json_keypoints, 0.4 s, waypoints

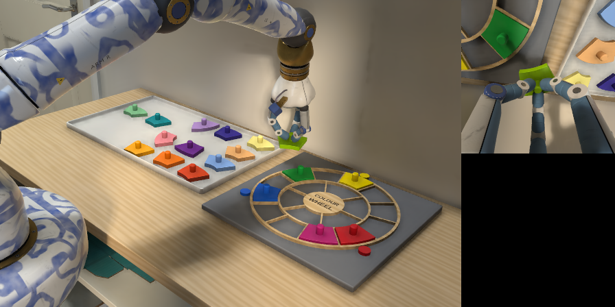R 719 -70 85, 19 9 -98, 28 95 14, 9, tips 0 -13 146, 11 6 146, -11 6 145. Base. Camera -144 -658 543, 67 60 -44, 67 -74 3
{"arm": {"points": [696.8, -80.3, 202.3, 715.1, -83.4, 82.9, 723.1, -55.9, 86.9], "thumb": [0.0, -12.7, 145.6], "index": [10.5, 5.6, 145.6], "middle": [-11.0, 6.3, 145.5]}, "base": [0.0, 0.0, 0.000]}

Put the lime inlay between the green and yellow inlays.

{"arm": {"points": [697.9, -79.3, 202.0, 717.4, -78.2, 83.2, 722.9, -59.2, 85.9], "thumb": [0.0, -4.2, 141.3], "index": [1.1, -1.1, 140.3], "middle": [-1.0, -0.6, 139.5]}, "base": [0.0, -75.1, 0.000]}
